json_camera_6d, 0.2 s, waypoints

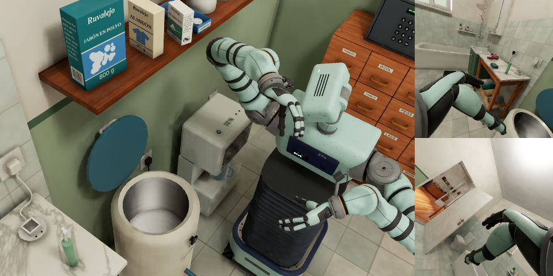R 197 -14 952, 8 99 6, 32 3 -95, 67, tips 13 0 105, 18 79 106, 3 80 105. L 230 205 1125, -74 -4 67, 55 -60 58, 81, tips 13 10 103, 18 -89 104, 3 -89 105. Camera 1984, 11 -67 -73
{"right": {"position": [0.197, -0.014, 0.952], "rotation": [0.944, -0.097, 0.315, 0.318, 0.026, -0.948], "gripper": 0.067, "thumb": [0.013, 0.000, 0.105], "index": [0.018, 0.079, 0.106], "middle": [0.003, 0.080, 0.105]}, "left": {"position": [0.230, 0.205, 1.125], "rotation": [-0.374, -0.802, -0.465, 0.554, -0.595, 0.581], "gripper": 0.081, "thumb": [0.013, 0.010, 0.103], "index": [0.018, -0.089, 0.104], "middle": [0.003, -0.089, 0.105]}}

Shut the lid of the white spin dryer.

{"right": {"position": [0.162, 0.036, 0.953], "rotation": [0.922, -0.115, 0.370, 0.376, 0.031, -0.926], "gripper": 0.048, "thumb": [0.013, 0.010, 0.105], "index": [0.018, 0.068, 0.106], "middle": [0.003, 0.068, 0.105]}, "left": {"position": [0.230, 0.205, 1.125], "rotation": [-0.374, -0.802, -0.465, 0.555, -0.595, 0.581], "gripper": 0.081, "thumb": [0.013, 0.010, 0.103], "index": [0.018, -0.089, 0.104], "middle": [0.003, -0.089, 0.105]}}
